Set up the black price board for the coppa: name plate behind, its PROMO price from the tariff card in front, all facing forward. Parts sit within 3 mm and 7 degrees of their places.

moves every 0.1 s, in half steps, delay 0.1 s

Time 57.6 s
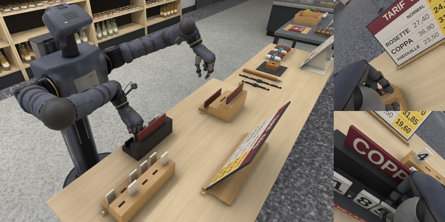C537 R466670436499600502577502436002t515534624i516558626m507544567r490541559l478541553e422598378 L542621478500600500417500555008t515469625i516437626m507456574r490460566l479461559e503607562

Rm500501504r500500503l500500503
Rr500500504l501498505
Rm500500502l501498503
R500496500m500500502r500500502l501499503
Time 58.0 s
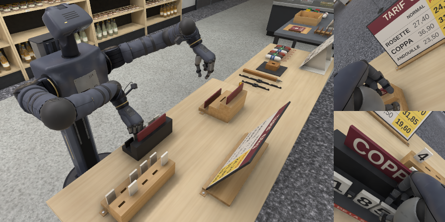C537 R466670436499600502577502436007t515532624i515563626m507545571r490541563l479540557e422598378 L542621478500600500417500555008t515469625i516437626m507456574r490460566l479461559e503607562

R500482500r500500502
R498464501m500500502
R496440502r500499501
R492420506r500499501e477450503
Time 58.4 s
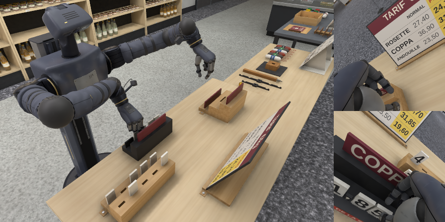C537 R466665436499600502577502436007t515531624i515563626m507544573r490541565l479539559e421596377 L542621478500600500417500555008t515469625i516437626m507456574r490460566l479461559e503607562

R481410515500502500500m499499501e477442507
R468412525e481444515
R458426535
R451442541m500500501
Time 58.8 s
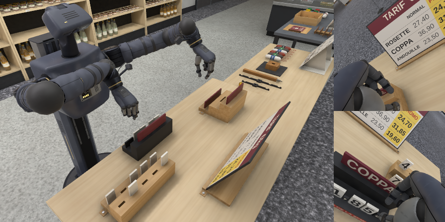C537 R461646440499600502577502436007t515531624i515563626m506544574r490540566l479539559e417585379 L541621478500600500417500555008t515469625i516437626m507456574r490460566l479461559e503607562

R455456539
R466470529
R481484515
hold
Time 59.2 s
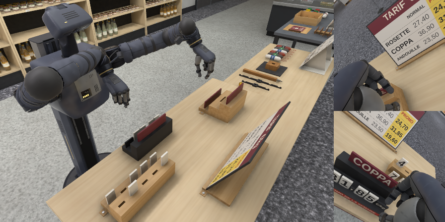C537 R452638447499600502577502436007t515531624i515563626m506544574r490540566l479539559e416577384 L541621478500600500417500555008t515469625i516437626m507456574r490460566l479461559e503607562

R500500500
hold
hold
hold
